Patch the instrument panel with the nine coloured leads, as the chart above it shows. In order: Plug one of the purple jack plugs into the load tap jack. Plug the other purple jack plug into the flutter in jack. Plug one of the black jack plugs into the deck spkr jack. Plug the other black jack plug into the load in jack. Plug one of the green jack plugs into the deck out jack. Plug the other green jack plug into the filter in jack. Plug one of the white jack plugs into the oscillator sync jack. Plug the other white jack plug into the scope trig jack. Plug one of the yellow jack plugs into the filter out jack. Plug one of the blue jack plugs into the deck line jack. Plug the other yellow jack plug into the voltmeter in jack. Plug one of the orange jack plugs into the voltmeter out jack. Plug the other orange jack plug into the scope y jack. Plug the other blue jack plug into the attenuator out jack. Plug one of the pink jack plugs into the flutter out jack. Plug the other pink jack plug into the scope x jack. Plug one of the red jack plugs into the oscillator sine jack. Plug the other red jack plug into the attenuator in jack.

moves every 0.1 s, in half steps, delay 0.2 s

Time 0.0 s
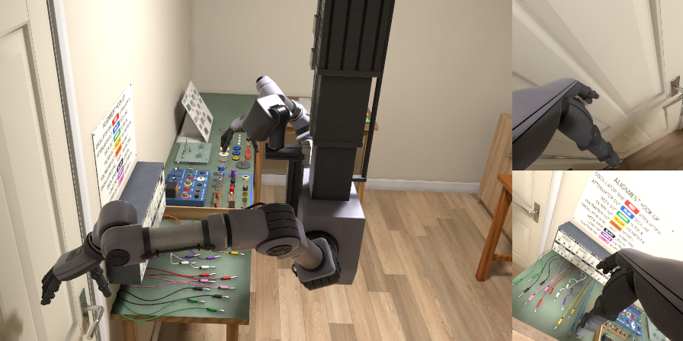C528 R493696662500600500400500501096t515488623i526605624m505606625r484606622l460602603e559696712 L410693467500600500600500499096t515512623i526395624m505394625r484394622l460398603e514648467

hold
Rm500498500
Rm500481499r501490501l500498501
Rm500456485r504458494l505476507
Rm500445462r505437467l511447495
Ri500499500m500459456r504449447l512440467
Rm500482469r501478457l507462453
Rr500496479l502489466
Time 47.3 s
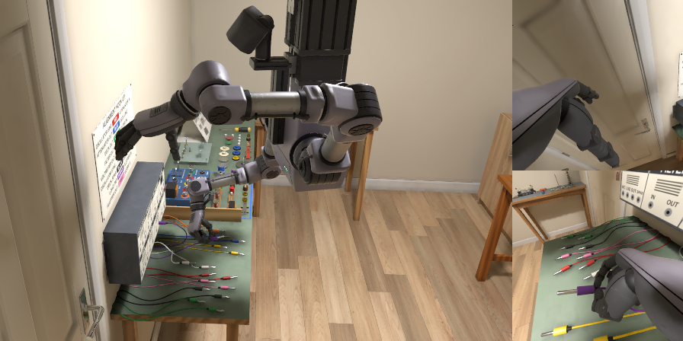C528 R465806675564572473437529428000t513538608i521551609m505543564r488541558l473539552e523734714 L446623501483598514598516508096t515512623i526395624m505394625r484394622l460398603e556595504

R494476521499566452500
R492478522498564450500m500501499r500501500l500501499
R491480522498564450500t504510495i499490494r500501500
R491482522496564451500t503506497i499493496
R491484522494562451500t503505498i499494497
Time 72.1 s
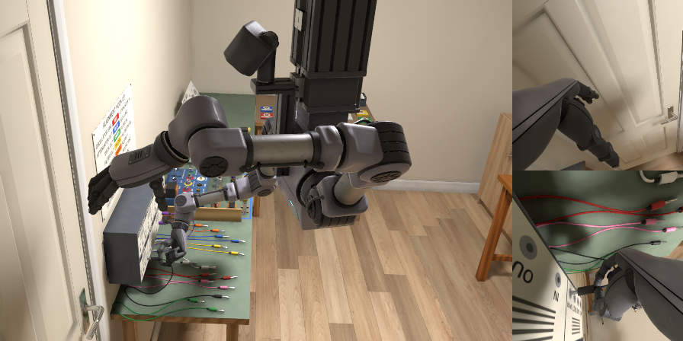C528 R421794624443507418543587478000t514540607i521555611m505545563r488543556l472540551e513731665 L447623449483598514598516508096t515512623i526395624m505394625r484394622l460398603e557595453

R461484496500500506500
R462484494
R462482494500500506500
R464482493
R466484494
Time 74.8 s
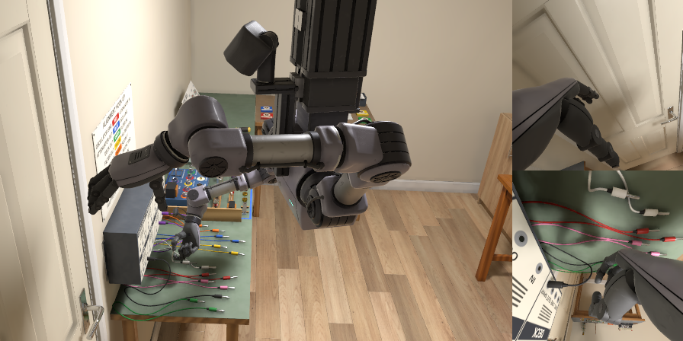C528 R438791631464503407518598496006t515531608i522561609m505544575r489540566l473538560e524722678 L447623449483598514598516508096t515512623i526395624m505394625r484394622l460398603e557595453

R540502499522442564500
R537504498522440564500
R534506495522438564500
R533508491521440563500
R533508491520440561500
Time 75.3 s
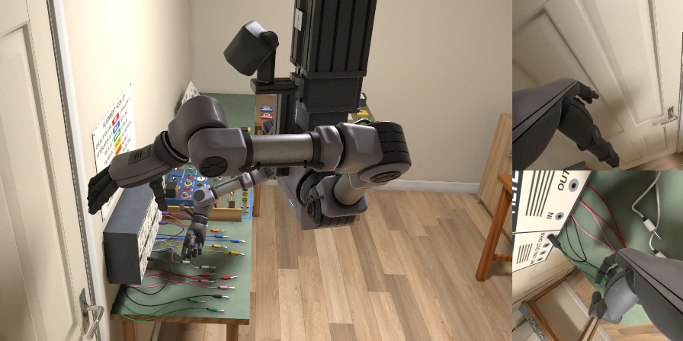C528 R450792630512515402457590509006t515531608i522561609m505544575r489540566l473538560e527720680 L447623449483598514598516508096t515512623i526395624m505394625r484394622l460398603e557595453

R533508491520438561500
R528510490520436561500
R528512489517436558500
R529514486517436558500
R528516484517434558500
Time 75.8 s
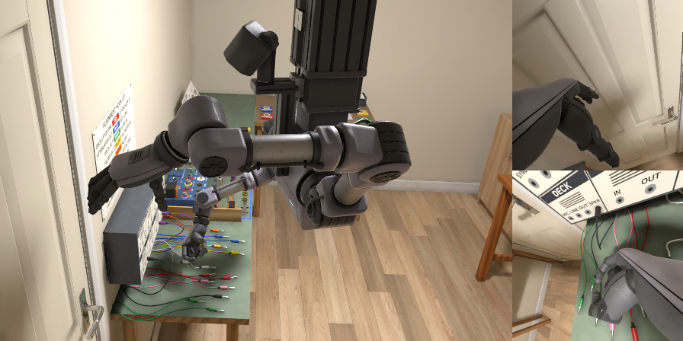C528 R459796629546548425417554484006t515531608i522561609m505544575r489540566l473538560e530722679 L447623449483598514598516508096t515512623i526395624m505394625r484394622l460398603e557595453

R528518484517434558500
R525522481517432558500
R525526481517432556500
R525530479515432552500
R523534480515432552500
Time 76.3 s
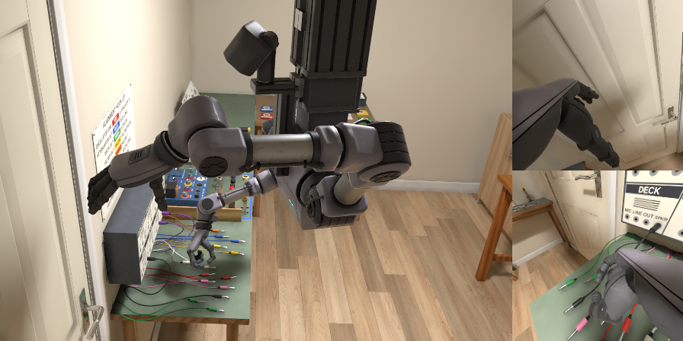C528 R466803626545582465423516439006t515531608i522561609m505544575r489540566l473538560e535726672 L447623449483598514598516508096t515512623i526395624m505394625r484394622l460398603e557595453

R518540479514436548500
R514544478512446540500
R510550480507462527500
R506550481504480513500
R502532489
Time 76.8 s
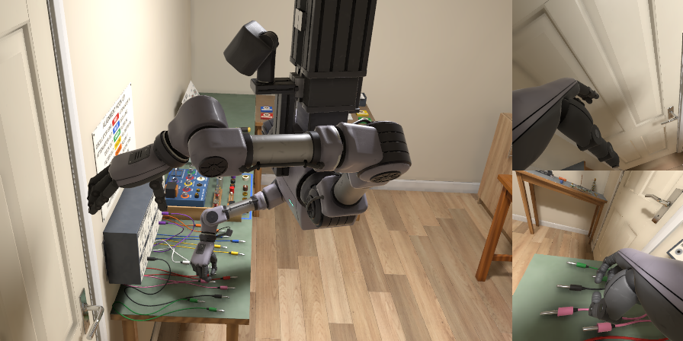C528 R470814621520598492460501408006t515531608i522561609m505544575r489540566l473538560e540734658 L447623449483598514598516508096t515512623i526395624m505394625r484394622l460398603e557595453

R501512496
R501502502500500500500
hold
hold
hold
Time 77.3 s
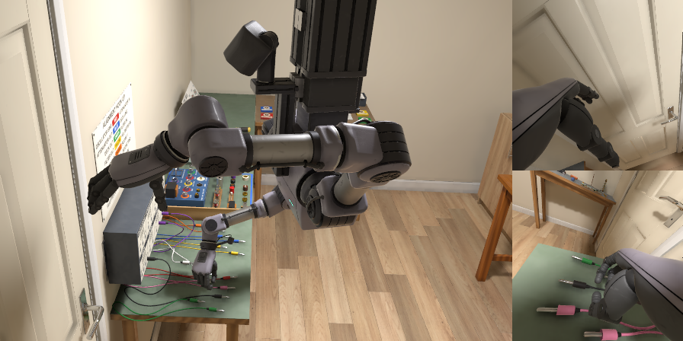C528 R470819620519598493463501407006t515531608i522561609m505544575r489540566l473538560e540737654 L447623449483598514598516508096t515512623i526395624m505394625r484394622l460398603e557595453

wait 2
R503514491
R504528482
R506538475500502500500
R506538479
R504534488
R501526496
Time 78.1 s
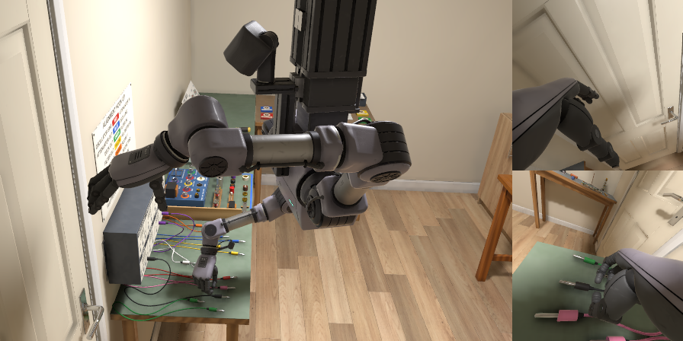C528 R471825616519598493462501407006t515531608i522561609m505544575r489540566l473538560e539739648 L447623449483598514598516508096t515512623i526395624m505394625r484394622l460398603e557595453

R498514501
hold
hold
R500502500500502500500i500498500
Rt500503500i500495500
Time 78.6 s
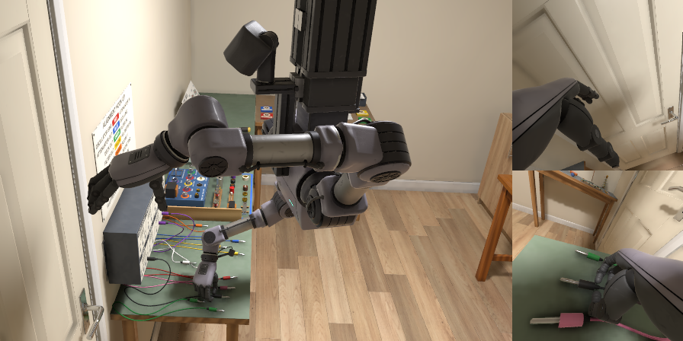C528 R472829615519598493462501407006t516532608i522561609m505544575r489540566l473538560e538740646 L447623449483598514598516508096t515512623i526395624m505394625r484394622l460398603e557595453

R502502499500504500500
Rt499504500i499495500
R503502501500502500500i499495500
R500502500500504500500t500503501
R500502500t500500501i500500501
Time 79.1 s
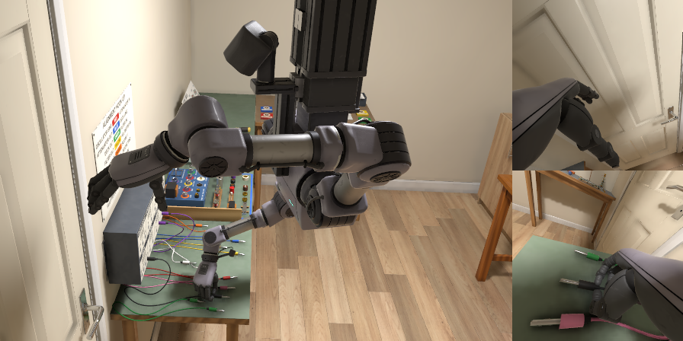C528 R472829615518598493460501408000t516535608i522555609m505544575r489540566l473538560e538740646 L447623449483598514598516508096t515512623i526395624m505394625r484394622l460398603e557595453

R501498502500504500500t500502499i500497498m500500499r500500499l500500499
R501480502499504498500t501506497i500493496m500500497r500500497l500500497
R502456506499506496500t501508496i499491494
R499442511496518487500t501506498i500494497m500500497r500500497
R499440515492534475500t501504499i500496498m500500497r500500497l500500498
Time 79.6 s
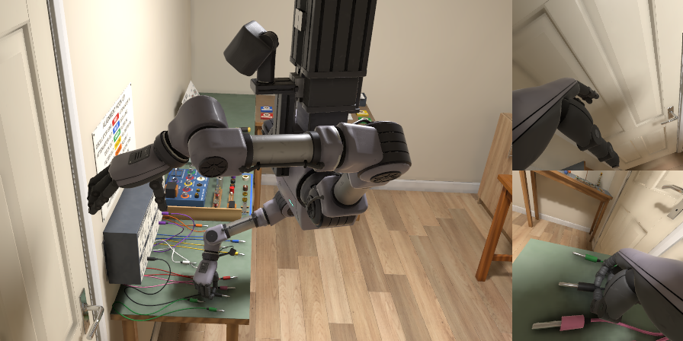C528 R472825616519598492456501410000t515536607i521552609m505544572r489540563l473538557e541739648 L447623449483598514598516508096t515512623i526395624m505394625r484394622l460398603e557595453

R497442522490548463500t501505499i499495498m500500497l500500498
R495444529488556458500t501507498i499494497m500500497r500500497l500500498
R494448534485560455500t501508497i499492496m500500497r500501497l500500498
R494454538484560453500t502509496i499491495m500500497l500501498
R492460539486560452500t502510495i499490494m500500497r500501498l500501498
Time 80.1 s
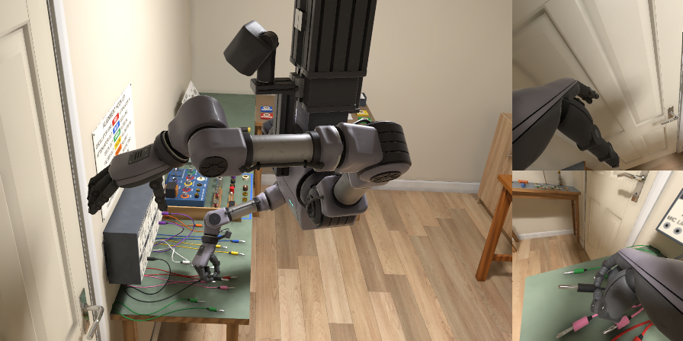C528 R472809621541586470425513436000t515537608i521552609m505544568r489540559l473538554e541731665 L447623449483598514598516508096t515512623i526395624m505394625r484394622l460398603e557595453

R492466539486560452500t503512495i499489493m500500497r500501498l500501498
R492470539484560453500l500501498
R489472544483560451500i499489493m500501498r500501499
R487476542485558450500t503510495i499490494r500501499l500501499
R487480542485558450500t503506497i500493496
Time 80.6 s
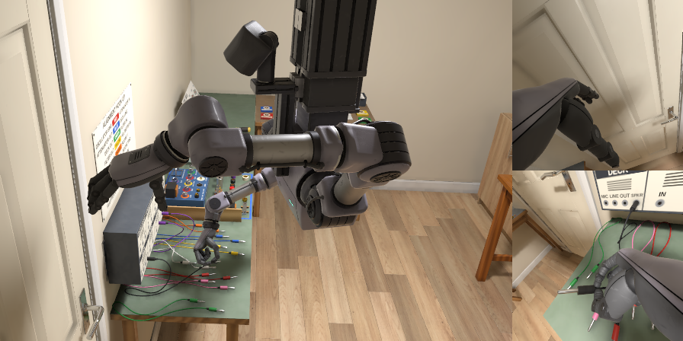C528 R470799630547559435413545478000t514538608i521552609m505544564r488542556l472539551e537718681 L447623449483598514598516508096t515512623i526395624m505394625r484394622l460398603e557595453

R487482542483558451500t502505498i499494497
R485484543483558451500
R482486540485556450500
R482488540483556449500
R478492541483556449500
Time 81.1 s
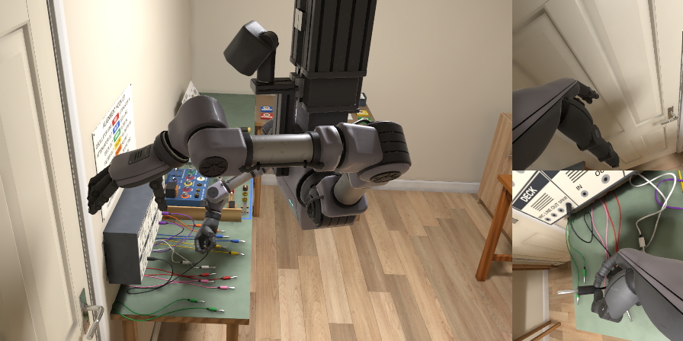C528 R465793640525530408440580510000t514537609i521552610m505545563r488543556l472540551e532707691 L447623449483598514598516508096t515512623i526395624m505394625r484394622l460398603e557595453

R475494540483554449500
R471496539483554449500t503507497
R468496538483554449500t503508496i500492495
R464500537483554449500t503509495i499491494
R457502536482554447500t503510495i499490494
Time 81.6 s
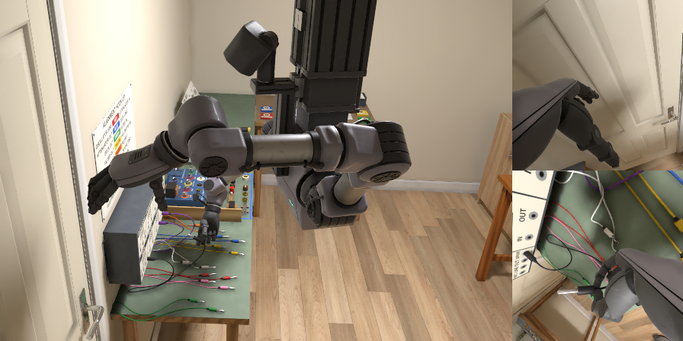C528 R456791651485512402490599513000t514537608i521552610m505545563r488543556l472540551e527703693 L447623449483598514598516508096t515512623i526395624m505394625r484394622l460398603e557595453

R452506533482552445500t503511495i499489493
R446510529483550449500t503512494i499488492
R441514524485542456500
R435518520489534466500t504512494
R437520513494520481500
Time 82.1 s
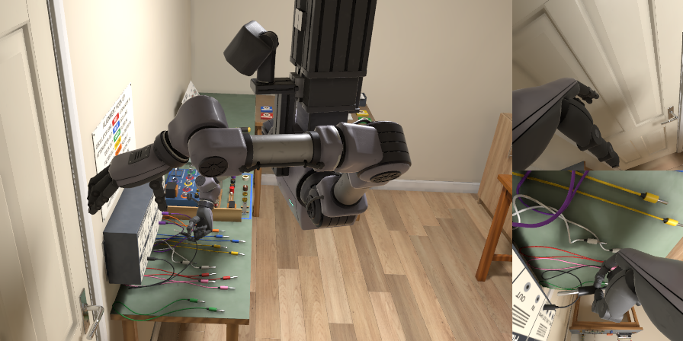C528 R441793659448513416537592492000t513537608i521551610m505545563r488543556l472540551e521709689 L447623449483598514598516508096t515512623i526395624m505394625r484394622l460398603e557595453

R446520508497508492500
R467512503499502498500
R488504502t504511495i499490494
Rt504509496i500492495
Rt503506498i499495497
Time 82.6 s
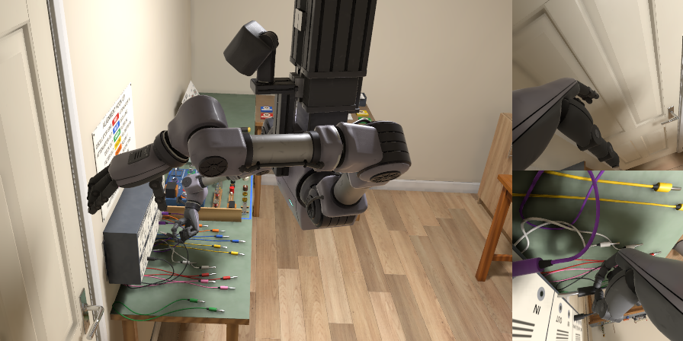C528 R430796661442515420544588485000t513537608i521551610m505545563r488543556l472540551e512717681 L447623449483598514598516508096t515512623i526395624m505394625r484394622l460398603e557595453

hold
hold
hold
hold
hold
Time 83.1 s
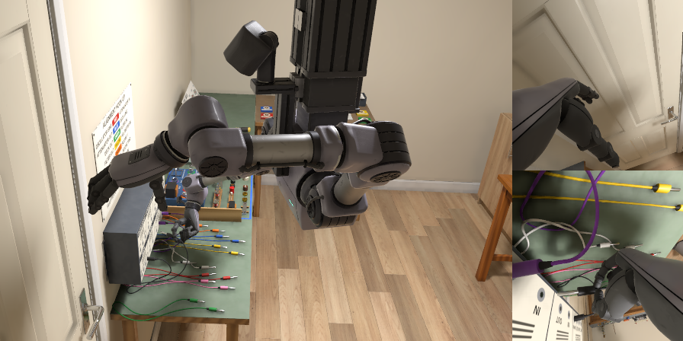C528 R430796662442516420544588485000t513537609i521551610m505545563r488543556l472540551e512717682 L447623449483598514598516508096t515512623i526395624m505394625r484394622l460398603e557595453

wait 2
R489500498500506500500
R479502494498512501500
R477502495
R482502498
R485500499
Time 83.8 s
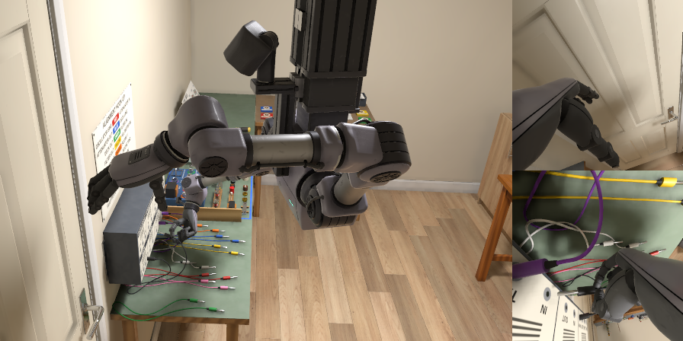C528 R427797661438515423543588482000t513537609i521551610m505545563r488543556l472540551e511718680 L447623449483598514598516508096t515512623i526395624m505394625r484394622l460398603e557595453

R489500499
R492500501
R491500503
R496498512502498499500
R501494523502496499500
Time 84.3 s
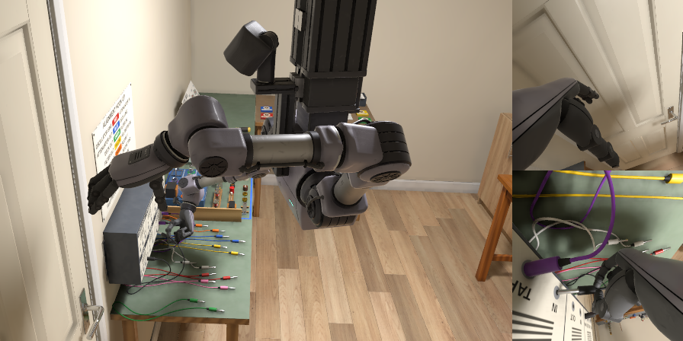C528 R424797661438515423543588482000t513537609i521551610m505545563r488543556l472540551e508719679 L447623449483598514598516508096t515512623i526395624m505394625r484394622l460398603e557595453

R501492529502494499500
R498492530501494502500t503507497i499493496
R490492527501494502500t503508496i499492495
R484490522503494503500t503509496i499490494
R487494511t504510496i499489493
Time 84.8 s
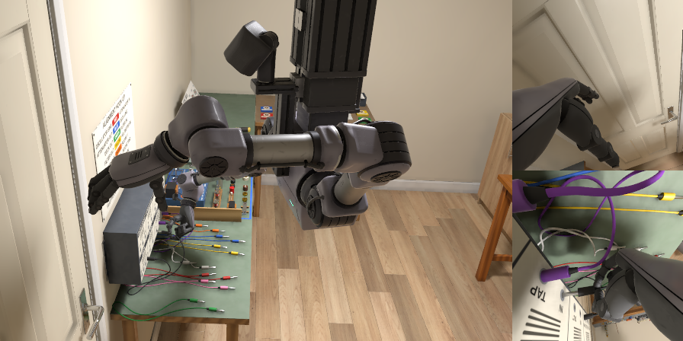C528 R424795668441516421544589485000t513538608i521552611m505545563r488543556l472540551e504718679 L447623449483598514598516508096t515512623i526395624m505394625r484394622l460398603e557595453

R491496505t504510496i499487492
Rt504511495i499486490
hold
hold
R487496498
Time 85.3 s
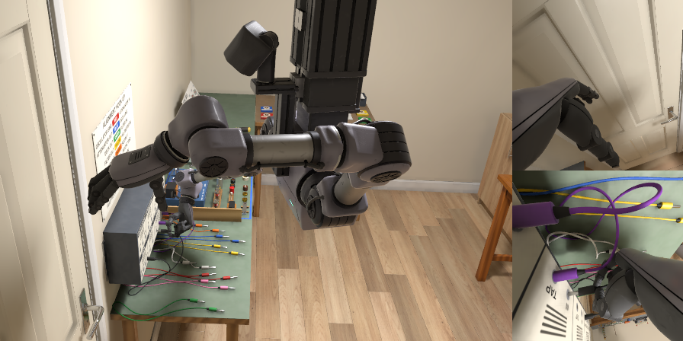C528 R423795669443516420544589487000t513539607i521553611m505545563r488543556l472540551e502717678 L447623449483598514598516508096t515512623i526395624m505394625r484394622l460398603e557595453

R480492498
R472490497499500504500
R469490496
R463486496499498504500
R458484495502498506500
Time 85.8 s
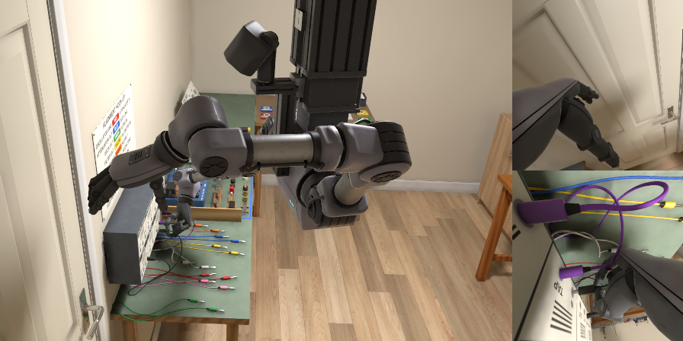C528 R421794669443516420543589486000t513540607i521554611m505545563r488543556l472540551e499718677 L447623449484598514598516508096t515512623i526395624m505394625r484394622l460398603e557595453

R460484494
R460482494500500506500
R462482494
hold
R473490496501500504500
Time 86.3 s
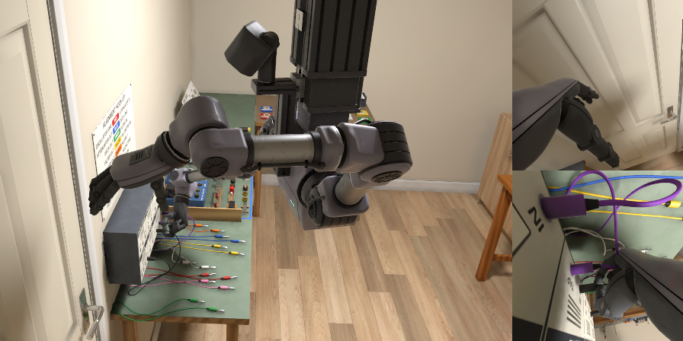C528 R418794669443515419543589487000t514542606i522556611m505545563r488543556l472540551e495718675 L447623449484598514599515508096t515512623i526395624m505394625r484394622l460398603e557595453

R487498500501500502500
R496502501500500500500
R504502501
R504502501
hold
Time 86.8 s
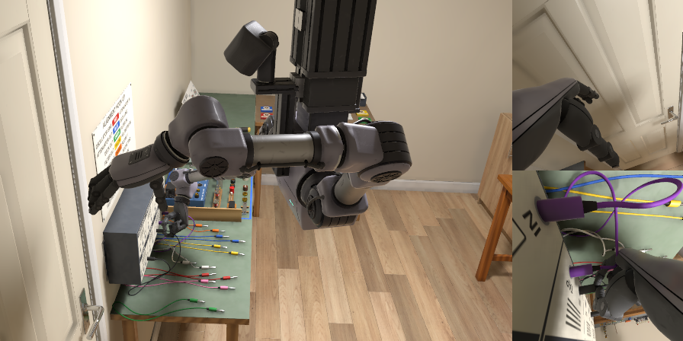C528 R419794669442516420543589486000t514540606i521554611m505545563r488543556l472540551e496718676 L447623449483598514598516508096t515512623i526395624m505394625r484394622l460398603e557595453

R502500499
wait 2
Ri499486490
R504500501t503505498i500491493m500500502r500499502l500499502
R508500504t502498500i500501496m500499506r500499505l500499504
R510500509t502492501i501507498m500497509r500498509l501497506
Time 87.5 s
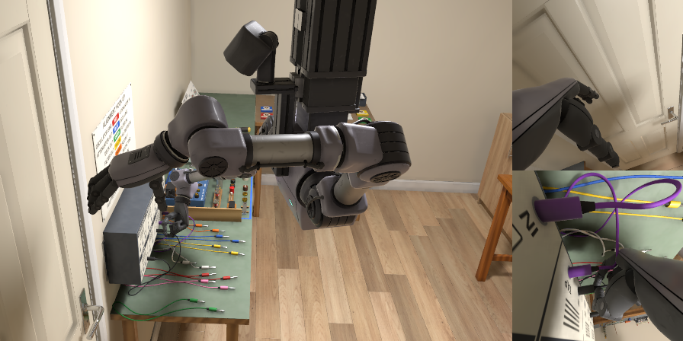C528 R419794669443516420543589487000t514540607i521553611m505545563r488543556l472540551e497718676 L447623449483598514598516508096t515512623i526395624m505394625r484394622l460398603e557595453

R513498521t501492501i501508499m500499508r500498508l501498506
R518494530t501493501i501507501m500500506r500499505l500499505
R541484522501498502500t499497500i500503500m500501503
R570478508503492508500r500500501
R588480492508476525500t500501500
